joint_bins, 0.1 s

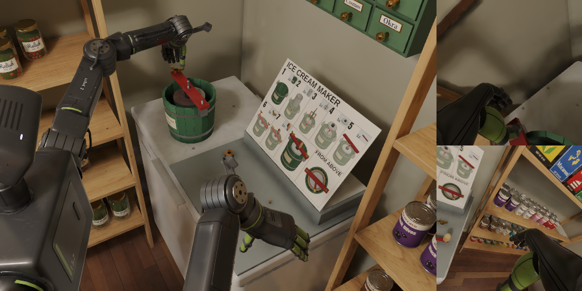R joints 100 25 -76 98 -113 95 -111, 524 -52 1146, 0 0 -100, 100 0 0, 96, tips 15 -12 123, 21 106 124, 4 106 125, -13 107 122, -28 104 102. L joints -28 107 14 51 74 -81 81, 319 803 1076, 0 0 -100, 35 -94 0, 41, tips 17 -21 124, 21 -78 125, 4 -78 125, -13 -78 122, -27 -80 109. Torso joints 440. Base. Camera 384 -481 1852, 5 72 -69, 100 -7 0

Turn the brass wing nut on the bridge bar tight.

128 128 128 128 128 128 128 255 128 128 128 128 128 128 128 128 128 128 128 128 128 128 128 157 115 121 141 108 117 126 126 128 129 128 128 128 128 128 128 128 128 128 128 128 128 128 128 128 128 128
